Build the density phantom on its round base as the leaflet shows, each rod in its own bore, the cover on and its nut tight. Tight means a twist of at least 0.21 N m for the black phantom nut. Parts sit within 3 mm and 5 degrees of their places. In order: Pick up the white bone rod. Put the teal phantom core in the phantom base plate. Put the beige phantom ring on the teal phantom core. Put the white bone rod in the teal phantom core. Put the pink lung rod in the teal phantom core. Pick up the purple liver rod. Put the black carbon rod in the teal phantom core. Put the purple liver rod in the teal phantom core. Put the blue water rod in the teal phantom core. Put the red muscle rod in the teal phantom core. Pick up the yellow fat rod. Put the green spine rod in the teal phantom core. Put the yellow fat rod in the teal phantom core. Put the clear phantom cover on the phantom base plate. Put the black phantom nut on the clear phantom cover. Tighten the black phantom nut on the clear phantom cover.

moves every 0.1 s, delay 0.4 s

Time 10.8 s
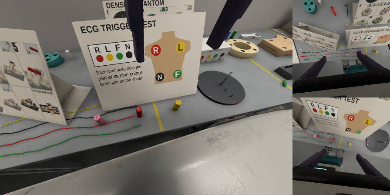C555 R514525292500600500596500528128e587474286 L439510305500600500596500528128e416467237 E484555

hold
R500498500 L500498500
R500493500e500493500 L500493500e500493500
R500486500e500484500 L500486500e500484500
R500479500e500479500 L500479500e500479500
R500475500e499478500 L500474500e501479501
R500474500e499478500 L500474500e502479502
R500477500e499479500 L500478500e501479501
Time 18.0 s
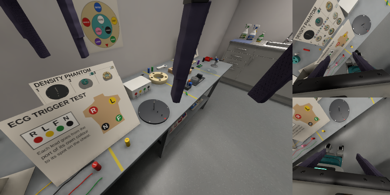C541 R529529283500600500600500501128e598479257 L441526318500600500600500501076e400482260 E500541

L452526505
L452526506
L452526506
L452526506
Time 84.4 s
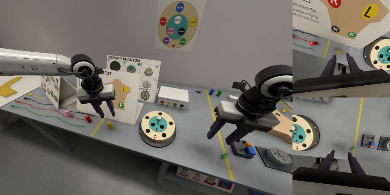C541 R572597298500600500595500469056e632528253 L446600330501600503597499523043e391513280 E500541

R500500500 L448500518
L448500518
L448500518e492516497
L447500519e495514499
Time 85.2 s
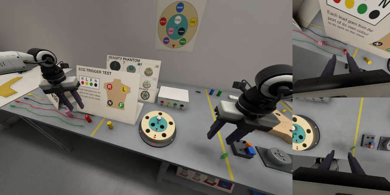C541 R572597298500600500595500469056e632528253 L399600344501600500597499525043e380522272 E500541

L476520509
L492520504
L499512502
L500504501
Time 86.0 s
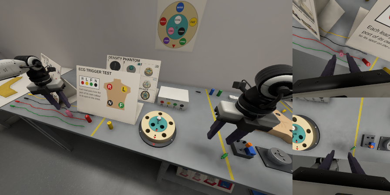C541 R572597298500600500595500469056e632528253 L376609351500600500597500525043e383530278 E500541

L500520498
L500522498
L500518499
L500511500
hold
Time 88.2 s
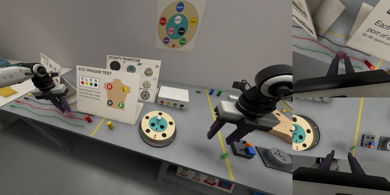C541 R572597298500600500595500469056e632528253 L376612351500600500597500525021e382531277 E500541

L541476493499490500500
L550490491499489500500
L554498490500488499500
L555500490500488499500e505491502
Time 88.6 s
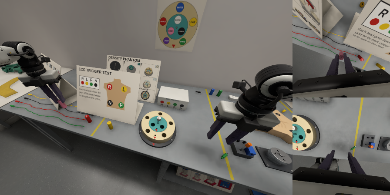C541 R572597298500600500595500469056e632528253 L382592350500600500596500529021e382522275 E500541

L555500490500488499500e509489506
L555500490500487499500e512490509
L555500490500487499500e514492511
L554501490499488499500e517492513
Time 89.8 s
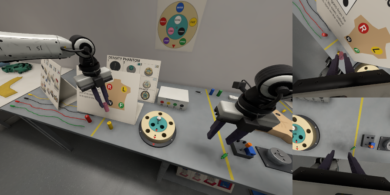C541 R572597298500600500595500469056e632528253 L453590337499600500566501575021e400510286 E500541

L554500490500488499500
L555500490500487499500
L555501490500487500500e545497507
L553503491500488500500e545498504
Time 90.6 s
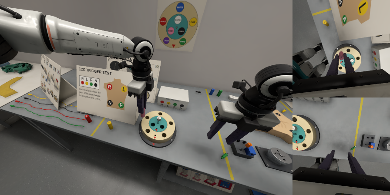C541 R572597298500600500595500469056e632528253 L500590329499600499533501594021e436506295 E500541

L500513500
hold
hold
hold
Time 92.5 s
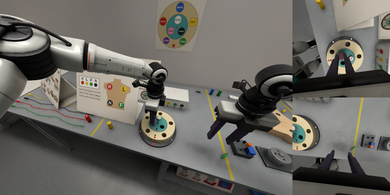C541 R572597298500600500595500469056e632528253 L508609328500600500527500596021e444516299 E500541

hold
hold
L500501500500500500513
hold
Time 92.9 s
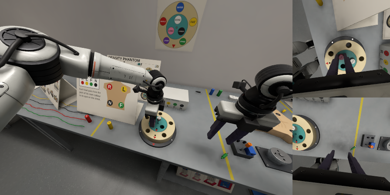C541 R572597298500600500595500469056e632528253 L508615328500600500527500596021e444518300 E500541

hold
hold
hold
hold
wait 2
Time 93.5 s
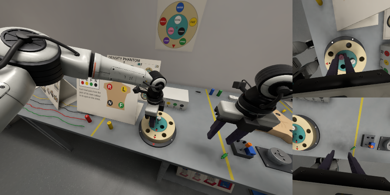C541 R572597298500600500595500469056e632528253 L508615328500600500527500596034e444518300 E500541

L500486501e500490497
L498472499
L487465493500499500500
L473467486
L461478481500498500500
L454490477
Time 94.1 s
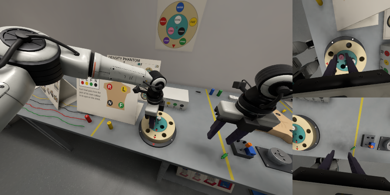C541 R572597298500600500595500469056e632528253 L508611328500600500527500596034e444514299 E500541

L451497475499498501500e455485484
L451498475499497501500e456488482
L451498475499497500500e455492479
L450499475499498501500e455494476
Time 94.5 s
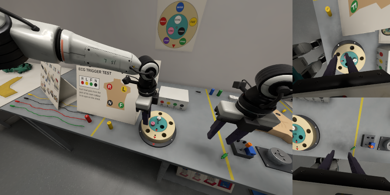C541 R572597298500600500595500469056e632528253 L495600321500600501525499597034e427505294 E500541

L451499475499498501500e455498473
L451499475499497501500e451508472
L451499475499497501500e447519469
L451499476499498501500e447528465
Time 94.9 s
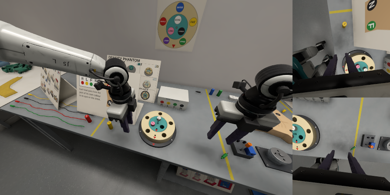C541 R572597298500600500595500469056e632528253 L474599310501600501522499598034e407500284 E500541

L452499477499498501500e452530460
L456499478499498501500e458532458
L466500482499498501500e470527465
L476500488
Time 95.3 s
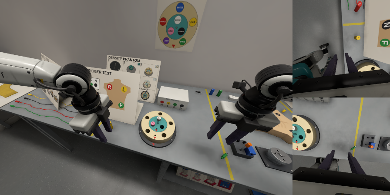C541 R572597298500600500595500469056e632528253 L453598299501600501518499598034e384508270 E500541

L487500494
hold
hold
hold
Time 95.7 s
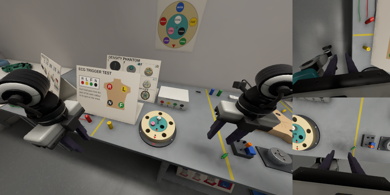C541 R572597298500600500595500469056e632528253 L437597291501600500516499599034e370519254 E500541

B498500498
B492500491
B482500480
B472501469
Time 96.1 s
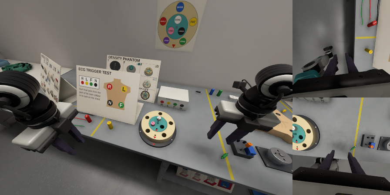C541 R572597298500600500595500468056e632528253 L435597290500600500516500599034e370520253 E500541

B464501459
R501499498 B456502450
R501500499 L501500500 B449503442
B443504436
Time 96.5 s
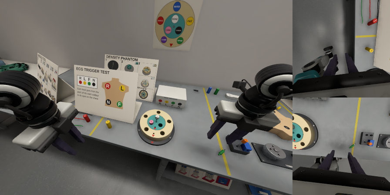C541 R572597298500600500595500469056e633527249 L435597290500600499515501599034e370519253 E500541

B439504430
B435504426
R500500499 L500500500 B433505423
B432505422
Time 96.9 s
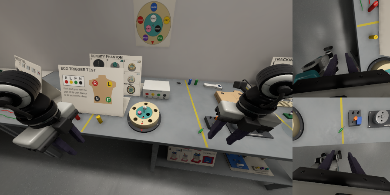C541 R572597298500600500595500468056e633528246 L435597290500600499516501599034e371519254 E500541

B432505422
B433505423
B436505426
B440504431
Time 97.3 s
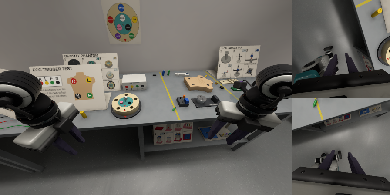C541 R572597298500600500595500468056e633528245 L435597290500600499515501599034e371519254 E500541

B445503437
B451502444
R499500501 B458502453
B466501462
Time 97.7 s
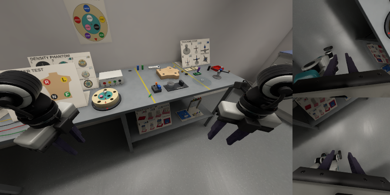C541 R572597298500600500595500469056e633528246 L435597290500600500515501599034e371519254 E500541

B475501471
L499501501 B485500481
B494500492
R499500502 L499500501
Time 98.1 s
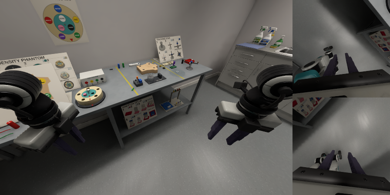C541 R572597298500600500595500469056e632528250 L435597290500600500515500599034e370519254 E500541

hold
hold
L500500499
hold
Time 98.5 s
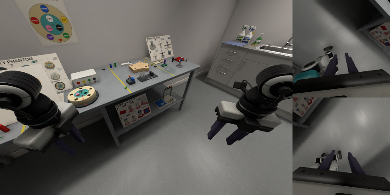C541 R572597298500600500595500469056e632528253 L435597290500600500515500599034e370519254 E500541

hold
hold
B504500496
B511500488
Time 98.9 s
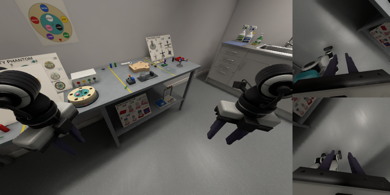C541 R572597298500600500595500469056e632528253 L435597290500600500515500599034e370520253 E500541

B520500479
B529499470
B537499461
R501501500 L501500502 B544498453
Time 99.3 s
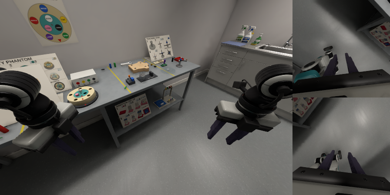C541 R572597298500600500595500469056e632528254 L435597290500600500515500599034e370520254 E500541

B550497446
B555497440
B560497434
B564496430
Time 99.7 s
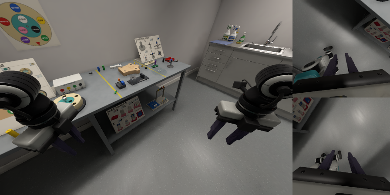C541 R572597298500600500595500468056e632528253 L435597290500600500515500599034e370520254 E500541

B567495427
B569495425
R501500500 L501500500 B570495425
B570495425
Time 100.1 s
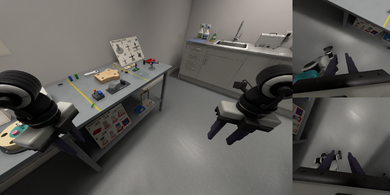C541 R572597298500600500595500468056e632528253 L435597290500600500515500599034e370519254 E500541

B568495426
B566496428
B562496433
B558497438
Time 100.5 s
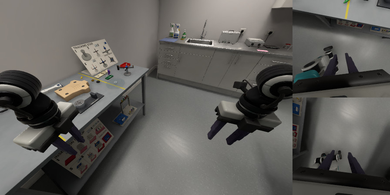C541 R572597298500600500595500469056e632528253 L435597290500600499515501599034e370519254 E500541

B552497443
B546498449
B539498457
B532499466
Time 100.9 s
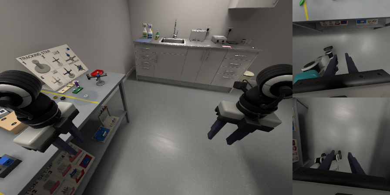C541 R572597298500600500595500469056e632528253 L435597290500600499515501599034e370519254 E500541

B524499474
B516500483
R499499500 L499499498 B507500492
hold
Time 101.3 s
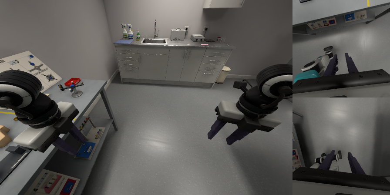C541 R572597298500600500595500469056e632528253 L435597290500600499515501599034e370519254 E500541

hold
hold
hold
hold
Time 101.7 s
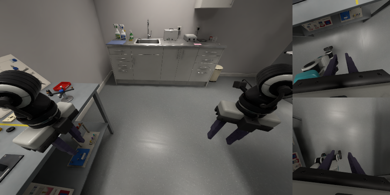C541 R572597298500600500595500469056e632527253 L434597290500600499515501599034e370519253 E500541

hold
hold
B503500504
B509500512
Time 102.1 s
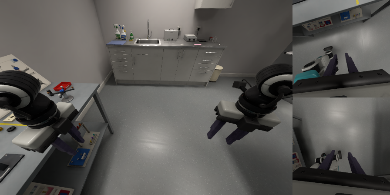C541 R572597298500600500595500469056e632528253 L435597290500600500515500599034e370520253 E500541

B518500522
B526501532
R499501502 L499501501 B533501541
B539502550
B545502558
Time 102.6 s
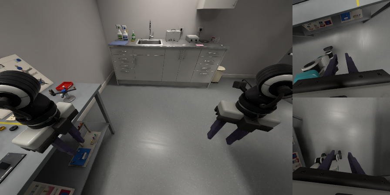C541 R572597298500600500595500469056e632528254 L434597290500600500515500599034e370520254 E500541

B551503564
R499500501 B556504569
B559504574
L499500500 B561504578
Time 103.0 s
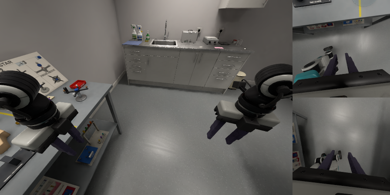C541 R571597299500600500595500469056e632528254 L434597290500600500515500599034e369520253 E500541

B562505580
B563505580
B562505579
B561504577
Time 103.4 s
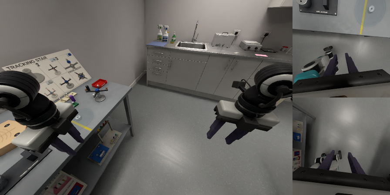C541 R571597298500600500595500469056e632527254 L434597290500600500515500599034e369520253 E500541

B558504574
B555504569
B550503564
B545502557
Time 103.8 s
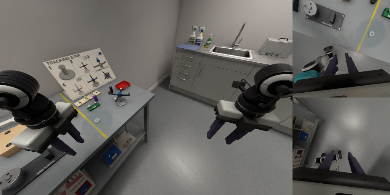C541 R571597298500600500595500469056e632527254 L434597290500600500515500599034e369520253 E500541

B539502550
B532501541
B525501532
R501499499 B518500522
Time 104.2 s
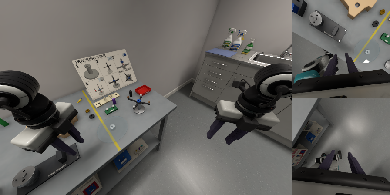C541 R571597298500600500595500469056e632527254 L434597290500600500515500599034e370520253 E500541

L501500500 B510500512
R501500499
hold
hold
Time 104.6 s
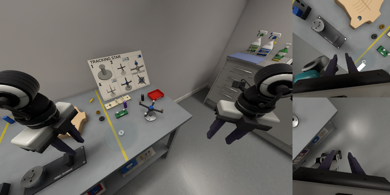C541 R572597298500600500595500469056e632527254 L434597290500600500515500599034e370520253 E500541

R500500500
hold
hold
hold
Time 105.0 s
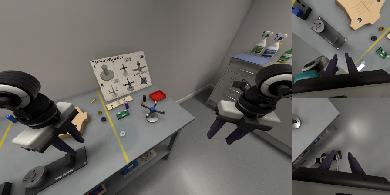C541 R572597298500600500595500469056e632528254 L434597290500600500515500599034e370520254 E500541

L505501512500501500509
L510501526500502500500
L515501539500502500500
L519502546500503500500
L520502549500503500500e530489537
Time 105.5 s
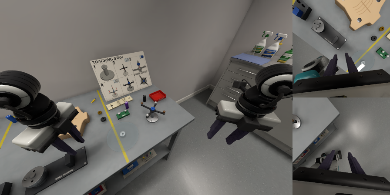C541 R572597298500600500595500469056e632528253 L435597290500600500516500599034e371519255 E500541

L520502550501503500500e531492534
L519502550501503500500e531497532
L520502550501503499500e531501530
L519502551501503499500
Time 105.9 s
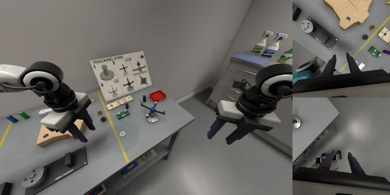C541 R572597298500600500595500468056e632528253 L442598308500600499520501598043e382514271 E500541

L519501550501503500500
L519502550501503500500
L520502550502504500500
L519502550502504500500
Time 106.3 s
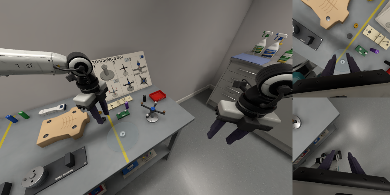C541 R572597298500600500595500469056e632528253 L450599330500600499524501597043e396514285 E500541

L519503550501503500500
L517510545501502500500
L514518537502502500500
L507521522
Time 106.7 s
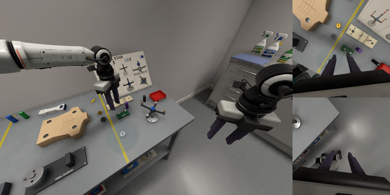C541 R572597298500600500595500469056e632527253 L459600351500600499529501596043e414520296 E500541

L502519509501501500500
L499512503
hold
hold
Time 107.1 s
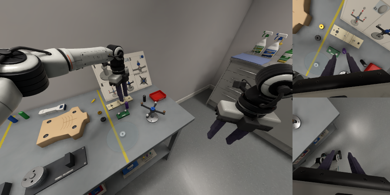C541 R572597298500600500595500469056e632527253 L465605368500600499532501595043e433530302 E500541

hold
hold
L499509501
L500519501
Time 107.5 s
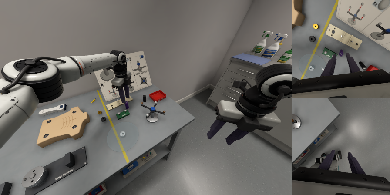C541 R572597298500600500595500469056e632528253 L465609370500600499533500595043e434532303 E500541

L500522500
L500518500
L500510500
L500503500
hold
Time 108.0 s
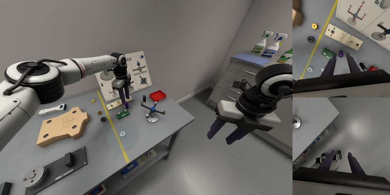C541 R572597298500600500595500469056e632528253 L465614370500600499533501595043e434536303 E500541

hold
hold
L500500500500500500466
hold
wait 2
